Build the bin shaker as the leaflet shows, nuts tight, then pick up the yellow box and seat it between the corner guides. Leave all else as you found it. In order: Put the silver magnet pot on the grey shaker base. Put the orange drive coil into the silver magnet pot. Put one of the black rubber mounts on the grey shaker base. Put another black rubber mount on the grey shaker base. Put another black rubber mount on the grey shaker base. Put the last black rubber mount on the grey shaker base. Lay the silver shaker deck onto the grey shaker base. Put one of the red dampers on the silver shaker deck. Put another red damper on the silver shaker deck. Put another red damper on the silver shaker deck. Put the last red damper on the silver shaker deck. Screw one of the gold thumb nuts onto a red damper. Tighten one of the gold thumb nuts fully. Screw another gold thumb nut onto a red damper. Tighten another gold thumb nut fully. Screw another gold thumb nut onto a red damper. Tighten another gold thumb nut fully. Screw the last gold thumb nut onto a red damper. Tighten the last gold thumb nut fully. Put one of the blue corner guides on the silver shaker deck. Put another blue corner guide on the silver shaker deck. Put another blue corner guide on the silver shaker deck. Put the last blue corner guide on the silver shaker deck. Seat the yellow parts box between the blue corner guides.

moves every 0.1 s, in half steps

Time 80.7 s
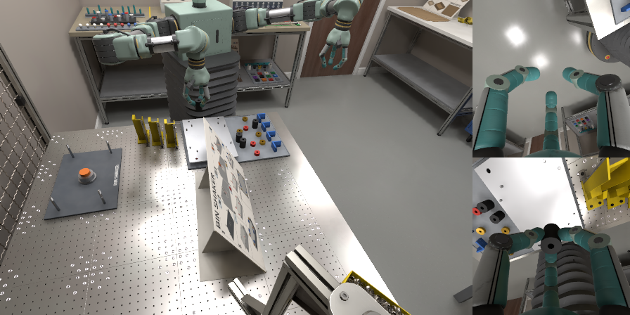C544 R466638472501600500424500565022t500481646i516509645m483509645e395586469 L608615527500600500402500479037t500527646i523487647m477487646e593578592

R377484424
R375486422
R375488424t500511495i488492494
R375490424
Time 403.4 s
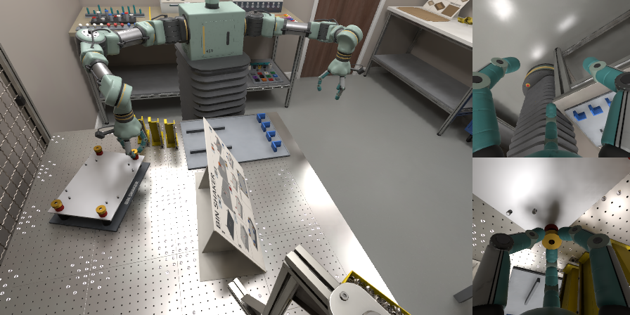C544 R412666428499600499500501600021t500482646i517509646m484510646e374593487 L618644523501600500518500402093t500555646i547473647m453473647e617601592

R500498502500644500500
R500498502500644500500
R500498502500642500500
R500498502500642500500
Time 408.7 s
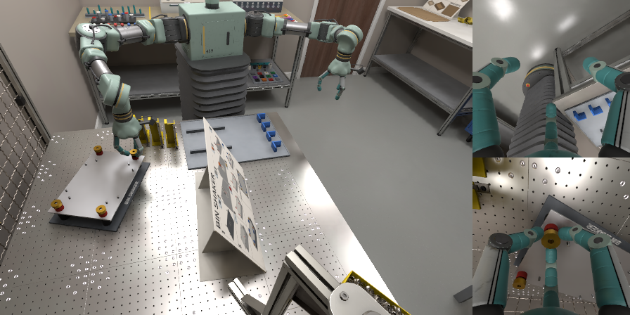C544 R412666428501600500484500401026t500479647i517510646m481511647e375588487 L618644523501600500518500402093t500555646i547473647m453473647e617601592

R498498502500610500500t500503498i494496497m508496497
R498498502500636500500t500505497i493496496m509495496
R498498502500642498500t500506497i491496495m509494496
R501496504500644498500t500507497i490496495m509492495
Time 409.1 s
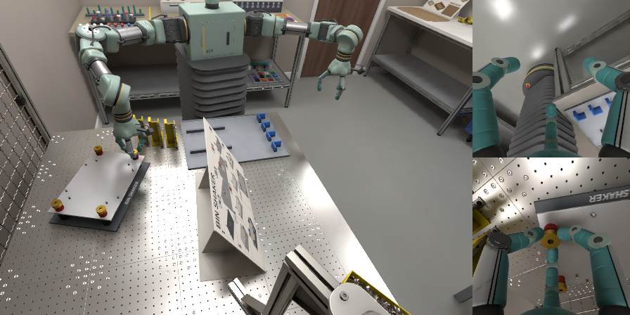C544 R412666428501600500422500438023t500480645i517508645m483512646e374590487 L618644523501600500518500402093t500555646i547473647m453473647e617601592

R501496504500644498500t500508496i488496494m510491494e502506498
R501496504500646500500t500509496i487495493m511490493
R501496504500646500500i486494493m511489493
R501496504500646500500t500509496
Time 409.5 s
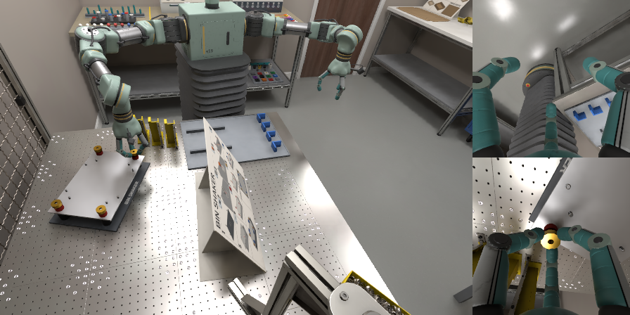C544 R411666428500600499401501516022t500481645i516508645m484511645e374591487 L618644523501600500518500402093t500555646i547473647m453473647e617601592

R501496504500646500500
R502496502500646500500i486495493
R502496502500644500500e509502494
R502496502498644500500
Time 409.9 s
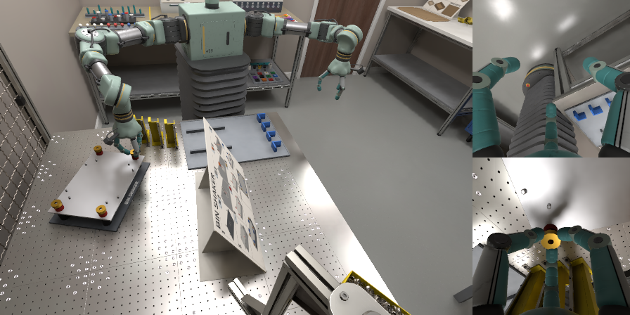C544 R411666428500600499446500584022t500481645i516509645m484511645e373592487 L618644523501600500518500402093t500555646i547473647m453473647e617601592

R502496502498644500500
R502496502500646500500
R502496502500646500500
R502496502500646500500
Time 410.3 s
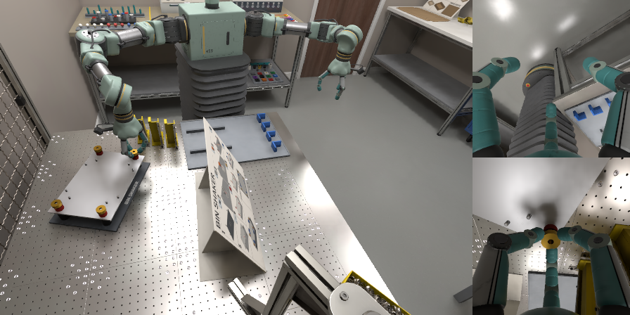C544 R411666429499600500515501599022t500481645i516509645m484511645e374593487 L618644523501600500518500402093t500555646i547473647m453473647e617601592

R502496500500644500500
R502496500500644500500m510489494
R500496500500646500500
R500496500498646500500e509506492
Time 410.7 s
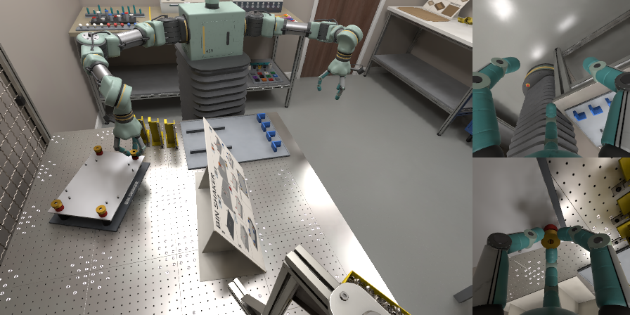C544 R412666429499600501588501547022t500481645i516509645m483510645e374595486 L618644523501600500518500402093t500555646i547473647m453473647e617601592

R500496500498646500500
R500496500498644500500
R500496500500644500500
R500496500500646500500
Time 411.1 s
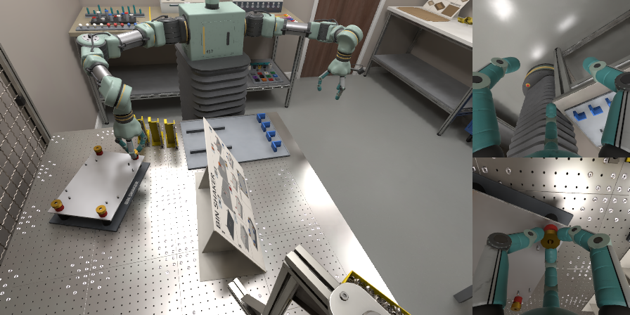C544 R412666429499600501594501466022t500480645i516509645m483509645e374596486 L618644523501600500518500402093t500555646i547473647m453473647e617601592

R498496500500646500500
R498496500500646500500
R498496500500622500500t500505498i493497497m506496498
R498496502500580500500t500501500i501500500m501500500
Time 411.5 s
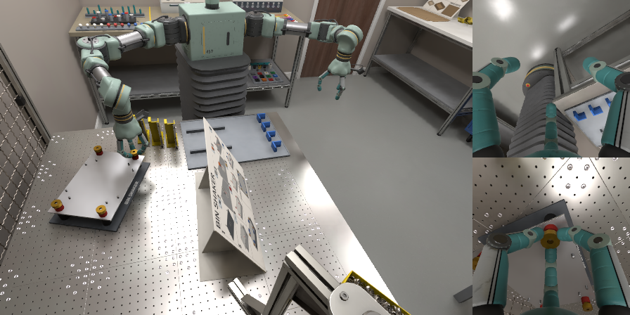C544 R412666428500600502544501410023t500480646i516509645m482510646e373599487 L618644523501600500518500402093t500555646i547473647m453473647e617601592

Rt500499500i501501500m499501500
R498498502498514500500t500497500i502502500m498501500
hold
hold
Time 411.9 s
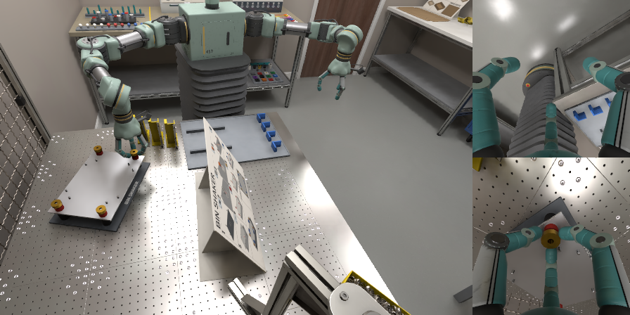C544 R412666428500600501534501406028t500477646i518510645m481511646e373599487 L618644523501600500518500402093t500555646i547473647m453473647e617601592

Ri501501500m498500500
Rt500499500i503502501m498501500
R500496502500492500500m498501500
R500496502500452500500t500498501
R500496502500408500500i502501501e507486497
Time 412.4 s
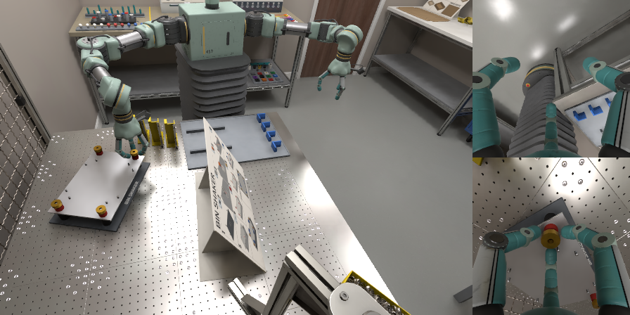C544 R412666428500600501546501411033t500475646i521512646m479512646e373599487 L618644523501600500518500402093t500555646i547473647m453473647e617601592

R498498502500374500500m499501501
R498498502502360500500
R498498502502356500500
R500498502500354500500
